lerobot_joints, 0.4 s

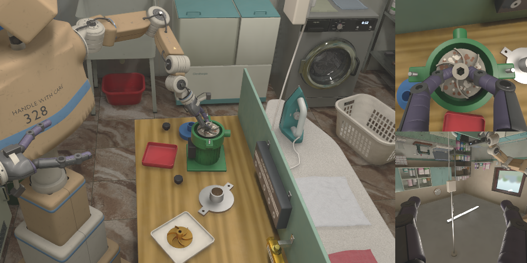R joints 40 65 0 118 -50 39 0, 363 -209 620, 23 97 -7, -97 24 4, 126, tips 0 -74 146, 0 74 147. L joints 73 77 -104 112 -41 -43 -129, 389 508 187, 48 27 -83, 50 -87 0, 16, tips 0 16 145, 0 -16 146. Torso joints 704. Base. Camera 926 -704 1226, -34 70 -63, 88 47 5
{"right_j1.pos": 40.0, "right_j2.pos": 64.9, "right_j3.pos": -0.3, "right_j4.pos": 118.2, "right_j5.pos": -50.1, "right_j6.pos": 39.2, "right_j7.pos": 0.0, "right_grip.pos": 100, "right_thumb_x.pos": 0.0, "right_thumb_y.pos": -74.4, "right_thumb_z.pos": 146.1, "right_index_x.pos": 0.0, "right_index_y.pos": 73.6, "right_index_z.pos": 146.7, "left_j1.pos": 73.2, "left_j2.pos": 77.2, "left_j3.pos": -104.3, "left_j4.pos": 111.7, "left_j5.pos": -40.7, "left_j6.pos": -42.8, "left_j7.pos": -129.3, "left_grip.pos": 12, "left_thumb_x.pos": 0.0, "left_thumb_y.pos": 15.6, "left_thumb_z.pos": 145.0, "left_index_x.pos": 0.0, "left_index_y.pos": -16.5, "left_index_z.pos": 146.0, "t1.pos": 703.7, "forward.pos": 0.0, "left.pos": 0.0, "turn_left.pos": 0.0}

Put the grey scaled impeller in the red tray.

{"right_j1.pos": 40.2, "right_j2.pos": 64.9, "right_j3.pos": -0.7, "right_j4.pos": 117.9, "right_j5.pos": -50.2, "right_j6.pos": 39.3, "right_j7.pos": -0.3, "right_grip.pos": 100, "right_thumb_x.pos": 0.0, "right_thumb_y.pos": -74.4, "right_thumb_z.pos": 146.1, "right_index_x.pos": 0.0, "right_index_y.pos": 73.6, "right_index_z.pos": 146.8, "left_j1.pos": 79.6, "left_j2.pos": 72.6, "left_j3.pos": -99.4, "left_j4.pos": 121.5, "left_j5.pos": -66.0, "left_j6.pos": -44.6, "left_j7.pos": -106.0, "left_grip.pos": 1, "left_thumb_x.pos": 0.0, "left_thumb_y.pos": -15.9, "left_thumb_z.pos": 126.2, "left_index_x.pos": 0.0, "left_index_y.pos": 28.5, "left_index_z.pos": 115.0, "t1.pos": 703.8, "forward.pos": 0.0, "left.pos": 0.0, "turn_left.pos": 0.0}
